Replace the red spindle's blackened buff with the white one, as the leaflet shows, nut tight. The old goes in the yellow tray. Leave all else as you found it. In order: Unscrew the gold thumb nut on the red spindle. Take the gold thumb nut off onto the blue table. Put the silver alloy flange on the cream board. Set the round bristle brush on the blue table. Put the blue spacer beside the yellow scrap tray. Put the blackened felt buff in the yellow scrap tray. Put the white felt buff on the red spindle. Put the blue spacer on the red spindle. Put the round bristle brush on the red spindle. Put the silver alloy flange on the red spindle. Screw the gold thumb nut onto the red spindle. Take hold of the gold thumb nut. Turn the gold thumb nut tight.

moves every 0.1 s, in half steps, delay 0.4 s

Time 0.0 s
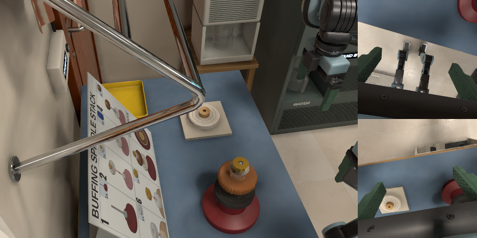C546 R589643415500600499522499403110e603610488 L586637331501600500476500597110e622596265

hold
B505501502
B517503509
B533505517
B546508523
B552509526
B550509525
B542508522
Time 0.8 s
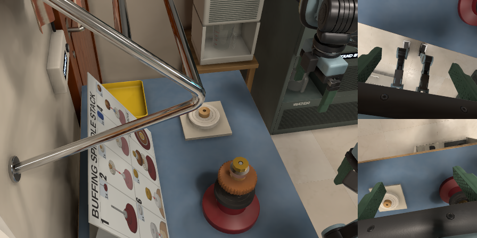C546 R587642413500600499523499403110e599610486 L585637330500600499475501597110e620596263

B529505515
B513502507
hold
hold
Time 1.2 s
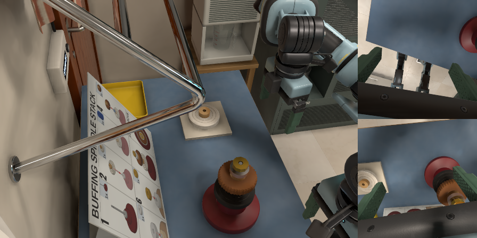C546 R561643394500600500531499405110e572610471 L565638311501600500467500595110e609596250

hold
hold
hold
hold
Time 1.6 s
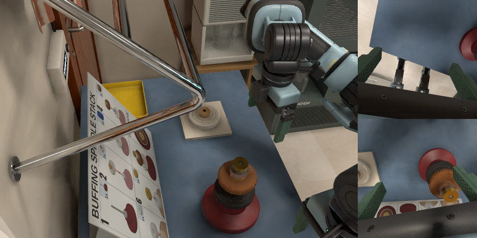C546 R555643390501600500533500406110e561610464 L561638306501600500466500594110e605596244

hold
hold
hold
R489492487500516500460
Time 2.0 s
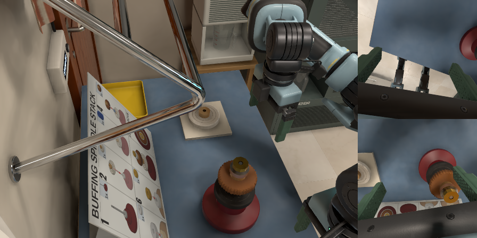C546 R556643390500600500533499406110e562610465 L562638306501600500466500594110e605596245

R481484474500532500460
R474486461500538500460
R471494456500538500462
R469498454500538500500
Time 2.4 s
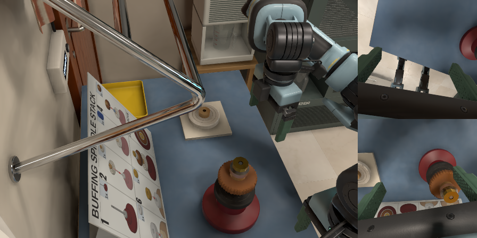C546 R556642390500600499532499405110e562610465 L562637307501600500466500594110e605596245

R467500454500536500500e481476457
R467500452500536502500
R467498452500538502500
R469500454500536500500
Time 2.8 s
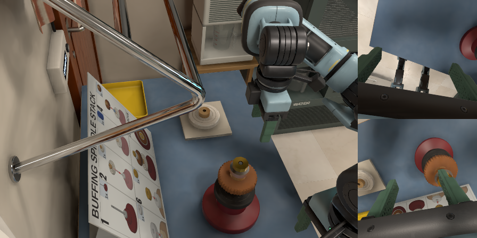C546 R550640381501600500504500400058e557606457 L562637306501600500466500594110e605596245

R470500460500532500500
R483500476500520502500
hold
hold
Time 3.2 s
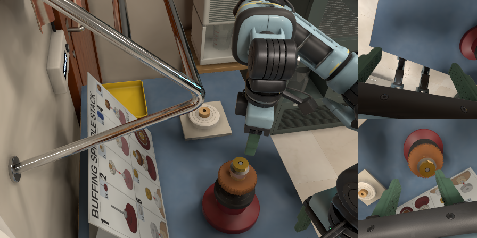C546 R543640371500600500476500403056e553601448 L562637306501600500466500594110e605596245

hold
R500516502500510500500
R500532504500520500500
R499538506500524500500e503506510
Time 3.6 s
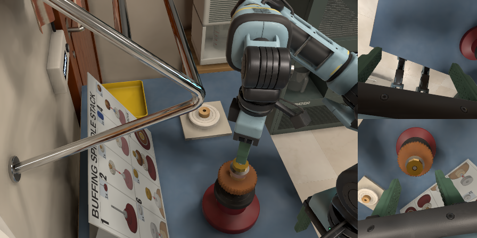C546 R540640366500600500464500407056e551600442 L562637306501600500466500594110e605596245

R501536506498526500500
R502532504498526500500
R500530504500528500500
R500520502500554500500
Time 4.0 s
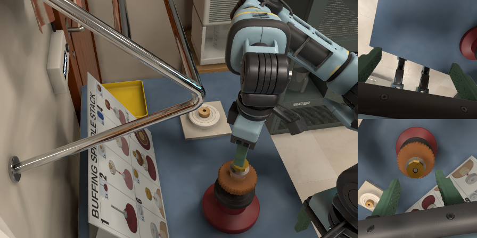C546 R540644367500600500456500410056e551601443 L562637306501600500466500594110e605596245

R500506500500586500500e498504500
R500498500500600500500
R500500500500602500500
R500500500500602500500e500500500
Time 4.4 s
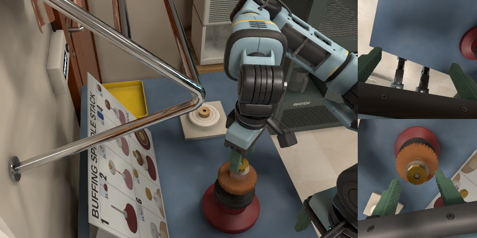C546 R540651368500600500436500423056e551603445 L562637307501600500466500594110e605596245

R500500500500602500500
R500500500500602500500
R500500500500602502500e498504500
R500500500500602502500
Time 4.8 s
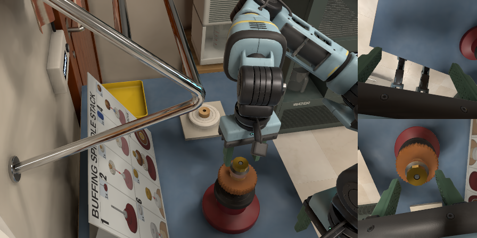C546 R540651368500600500401500486056e551603445 L562637307501600500466500594110e605596245

R500500500500602500500
R500500500500602500500e500500500
R500500500500602500500
R500500500500602500500
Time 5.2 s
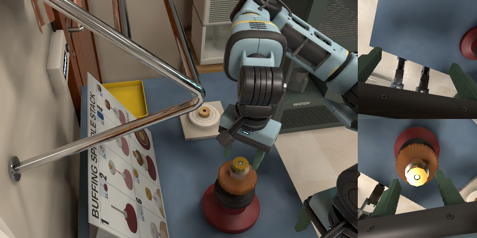C546 R540651368500600500419500559056e551603445 L562637306501600500466500594110e605596245

R500500500500604500500e498504500
R500500500500604500500
R500500500500602500500
R500500500500602500500e498504500
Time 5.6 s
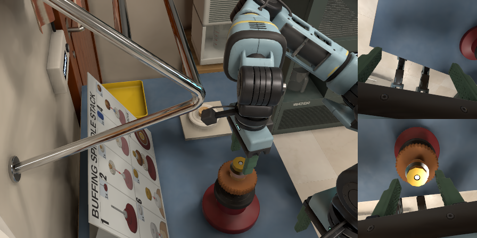C546 R540651368500600500483500599056e551603445 L562638307501600500466500594110e605596245

R502500500500602500500
R500500500500602500500
R500500500500596500500
R500500500500560500500
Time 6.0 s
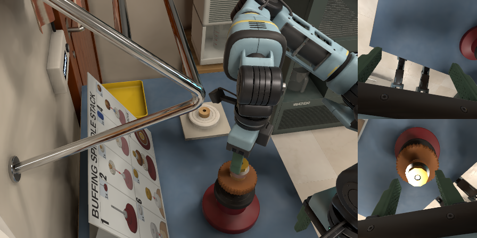C546 R540651368500600500557500582056e552602445 L562637307501600500466500594110e605596245

hold
R500500500500502500500
hold
R500502500500500500500
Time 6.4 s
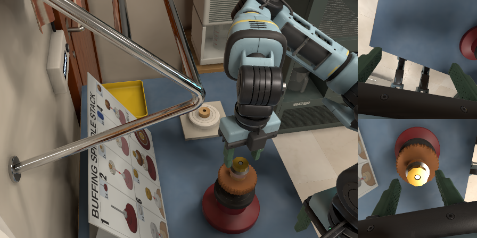C546 R540652368500600500597500525056e552602445 L562637306501600500466500594110e605596245

R500510498500504500500
R500522498500508500500
R500526500500506500500
R500522500
R500512500
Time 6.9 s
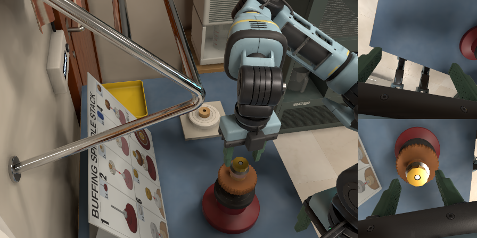C546 R540652368500600500598500521056e552601445 L562637307501600500466500594110e605596245

R500504500
hold
R500500500500500500460
R500500500500500500460
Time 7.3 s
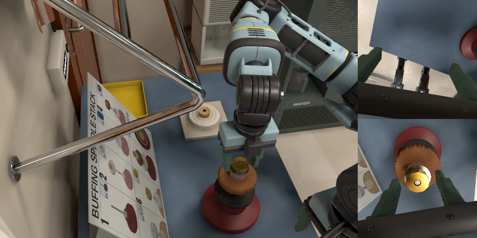C546 R540657368500600500598500518056e551603445 L562637307501600500466500594110e605596245

R500500500500500500460
R500500500500500500460
hold
hold
hold
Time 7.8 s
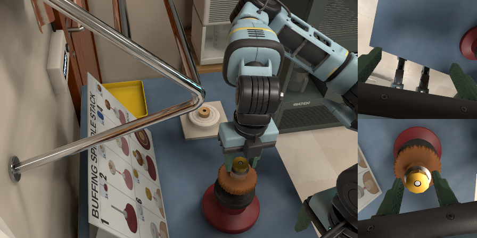C546 R540657368500600500598500518039e551603445 L562637307501600500466500594110e605596245

hold
R500500500500454500500e500500500
R500500500500408500500
R498500500500392500500
R498500500500390500500
R498500500500388500500e494514499
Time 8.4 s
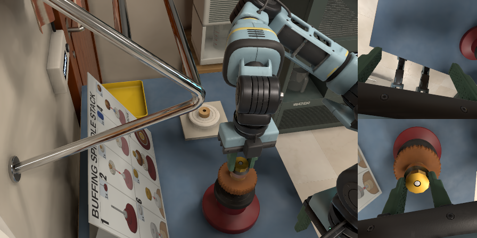C546 R540657368500600500598500518035e551603445 L562637307501600500466500594110e605596245

R498500500500390500500
R498500500500390500500
R498500500500390500500e494514497
R498500500500388500500
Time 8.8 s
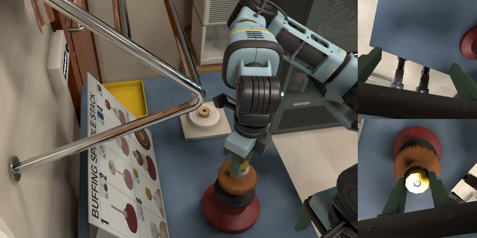C546 R540657368500600500551500586035e550607445 L562637307501600500466500594110e605596245

R498500500500388500500
R498500500502390500500e494512497
R498500500502390500500
R498500498502388500500
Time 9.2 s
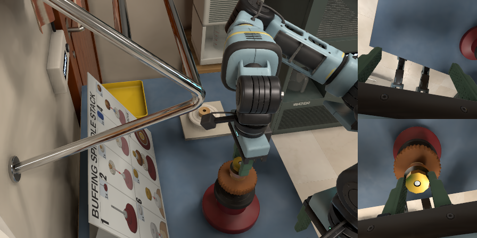C546 R540657368500600500471500596035e548610445 L562637307501600500466500594110e605596245

R498500498500388500500e495512495
R498500498500390500500
R498500498500390500500
R498500498500388500500e496512498
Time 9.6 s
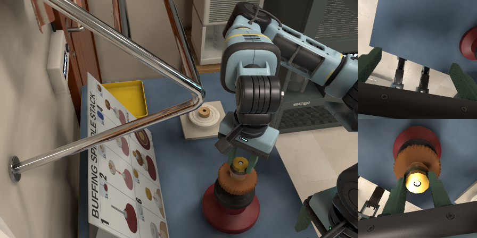C546 R540657368500600500410500543035e547613445 L562637307500600500466500594110e605596245

R498500498500388498500
R500500500500390498500
R500500500502390498500e496508496
R500500500502388498500
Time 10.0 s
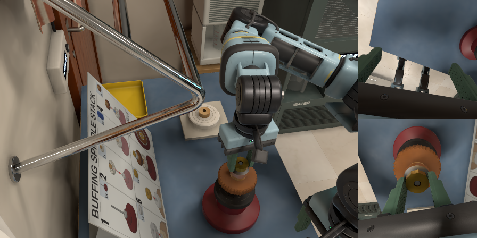C546 R540657368500600500404500472035e546616444 L562637307501600500466500594110e605596245

R500500500502388498500
R500500500502390498500
R500500500502390498500e496508498
R500500500502388500500
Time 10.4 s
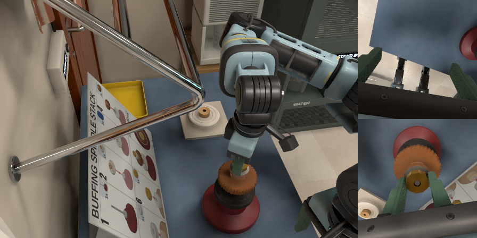C546 R540657368500600500466500406035e545619444 L562638306501600500466500594110e605596245

R500500500502388500500
R500500500502390500500
R500500500502398500510e495510495
R498500500502436500500
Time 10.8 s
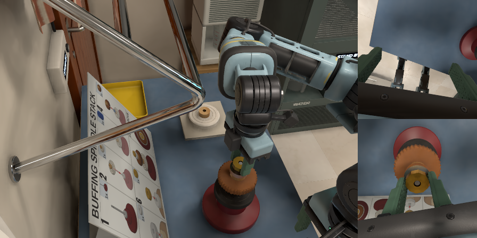C546 R540657368500600499546499411035e544622443 L562637307500600500466500594110e605596245

R500500500502476500500
R500500500
hold
hold
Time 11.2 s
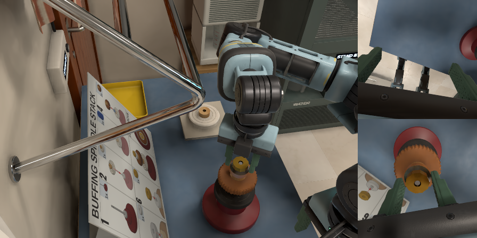C546 R540657368500600500595500468045e544625442 L562638306501600500466500594110e605596245

R500500500500546500500
R500500500500592502500e509470509
R500500500498608502500e513458512
R502498500498610502500
R502498500498610500500
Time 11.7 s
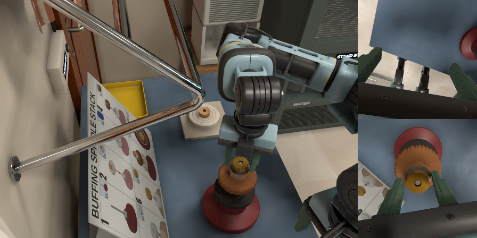C546 R540657368500600500596500473045e543625442 L562637306501600500466500594110e605596245

R500500500500610500500e504488502
R498500500500610500500
R500500500500610500500
R500500500500610500500e505484505
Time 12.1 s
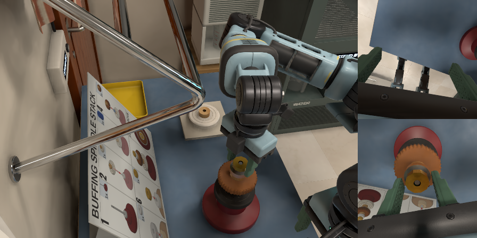C546 R540656368499600500552500415045e545619444 L562637307500600500466500594110e605596245

R500500500500608502500
R500500500498608502500
R500500500498610502500e506486503
R500500502500610500500
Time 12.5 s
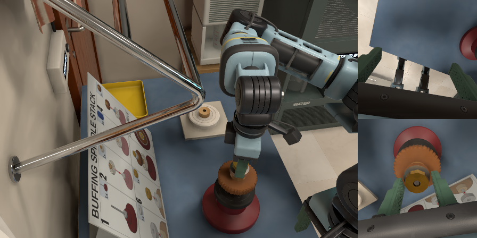C546 R540656368500600500472500404045e546617444 L562637306501600500466500594110e605596245

R500500500500610500500e506482501
R500500500500610500500
R502498500500608500500
R502500500500606502500
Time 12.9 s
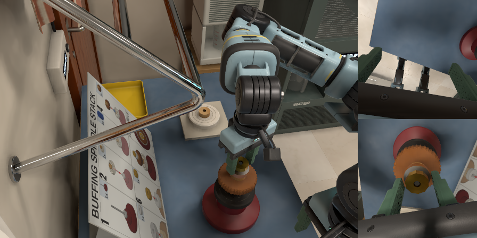C546 R540657368500600500416500446045e547614445 L562637306501600500466500594110e605596245

R500500500500606502500
R500500500500606500500
R500500500500608500500
R500500500500610502500e508482503
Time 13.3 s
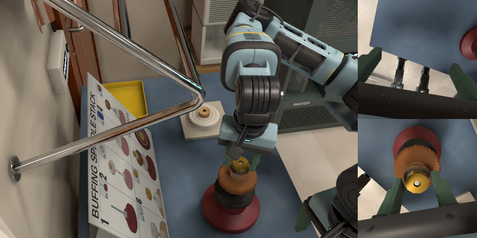C546 R540656368500600500406500535045e548611445 L562638306501600500466500594110e605596245

R500500500500610502500
R500500500500610500500
R500500498500610500500e508478499
R500500500500610500500
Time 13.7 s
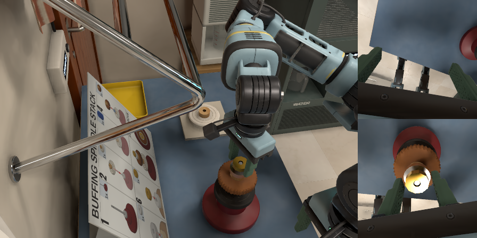C546 R540657368500600500460500592045e549609445 L562637307501600500466500594110e605596245

R500498500500608500500
R500500500500608500500
R500500500500604502500e510480501
R500500500500568502500
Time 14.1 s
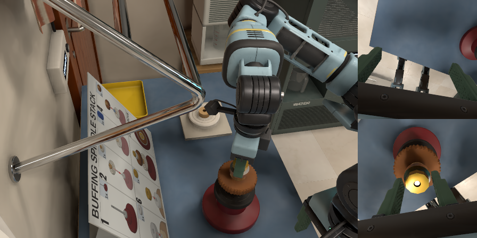C546 R540657368500600500540500591045e550605445 L562637307501600500466500594110e605596245

R500500500500526500500
R500500500
R500500500500500500460
R500500500500500500460
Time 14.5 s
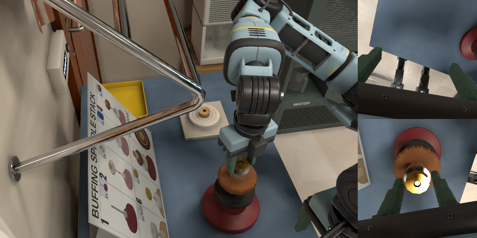C546 R540657368500600500590500543045e552601445 L562637307501600500466500594110e605596245

R500500500500500500460
hold
hold
hold
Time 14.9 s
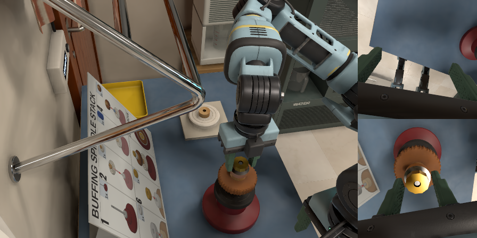C546 R540657368500600500597500523039e552600445 L562637307501600500466500594110e605596245

R500500500500454500500
R500500500500408500500
R500500500500390498500e492516499
R500500500500390498500
R500500500500390498500
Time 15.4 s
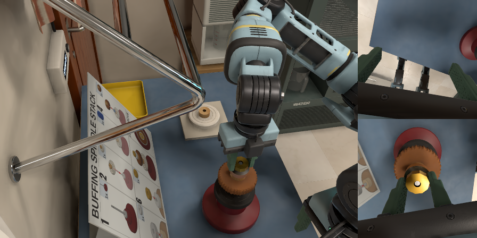C546 R540657368500600500596500527035e552600445 L562637307501600500466500594110e605596245

R500500500500390498500e492518499
R500500500502390500500
R500500500502388500500
R500500500502388500500e494512497
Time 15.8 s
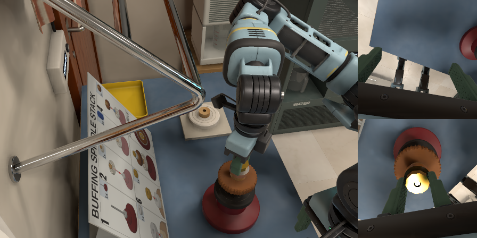C546 R540656368500600500547500588035e551604445 L562637307501600500466500594110e605596245

R500500500502390500500
R500500500502390500500
R500500502502390500500e495512495
R500500502502390500500
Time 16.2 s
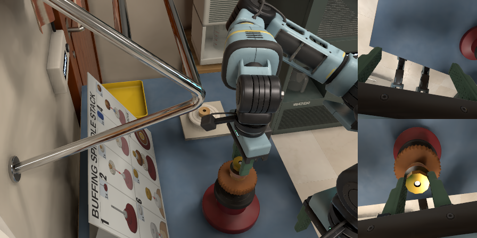C546 R540656368500600500466500594035e549608445 L562637307501600500466500594110e605596245

R500500502502388500500
R500500502502390500500e494514497
R500500502502390500500
R500500502502390500500e496508498
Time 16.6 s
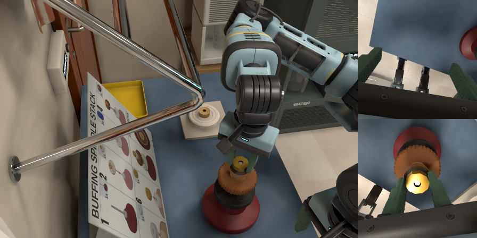C546 R540656368500600499408500539035e548611445 L562637306501600500466500594110e605596245

R500500502502390500500
R500500502502390498500
R500500502502388498500e496512500
R500500502502388498500
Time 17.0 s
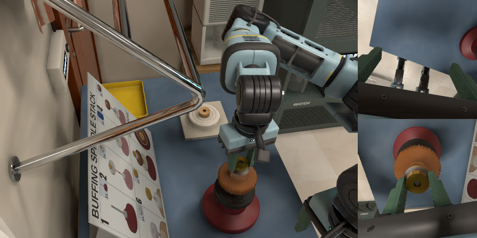C546 R540656368500600500409500458035e547615445 L562637306501600500466500594110e605596245

R500500502502390498500
R500500502502390498500e495512493
R500500502502390500500
R500500502502390500500
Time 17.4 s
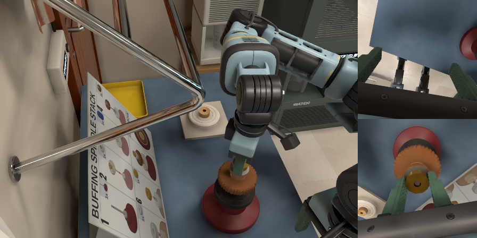C546 R540656368500600499470499405035e546617444 L562638306501600500466500594110e605596245

R500500502502390500500e496510496
R500500500502390500500
R500500502502396500510
R500500502502434500500
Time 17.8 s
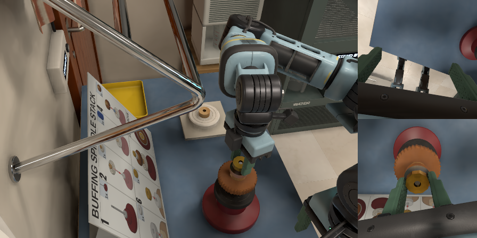C546 R540656368500600499550499413035e545620444 L562637306501600500466500594110e605596245

R500500500
hold
hold
R500500500500500500500
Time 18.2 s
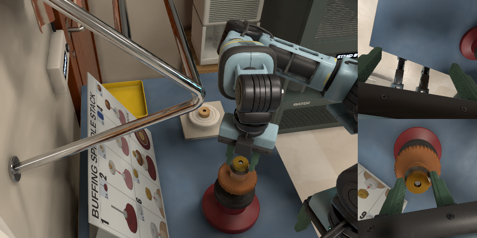C546 R540656368500600499596500472045e544623443 L562637307501600500466500594110e605596245

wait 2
R500500500500546500500e504486502
R500500500500592500500
R500500500500610502500
R500500500500610500500e504488502
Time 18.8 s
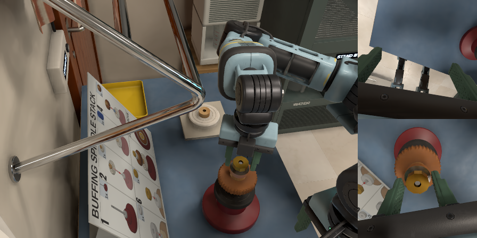C546 R540656368500600500597500476045e544624443 L562637307501600500466500594110e605596245

R500500500500610500500
R500500500500612500500
R500500500498612502500e505486505
R500500500500610502500
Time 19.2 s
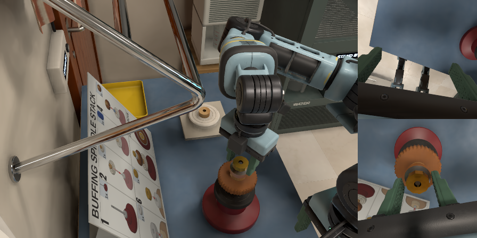C546 R540656368500600500563500422045e544622443 L562638307501600500466500594110e605596245

R500500500500610500500e506480503
R500500498500610500500
R500498500500610502500
R500500500498610502500
